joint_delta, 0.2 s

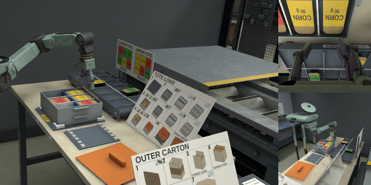R joints -40 109 70 108 -108 -100 -73, 665 -137 958, 13 0 -99, -2 100 -1, 68. Torso joints 562. Base. Camera -78 -1677 1549, 54 77 -34, 84 -54 9

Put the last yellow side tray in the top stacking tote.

R447492499491531506565500 B500500500
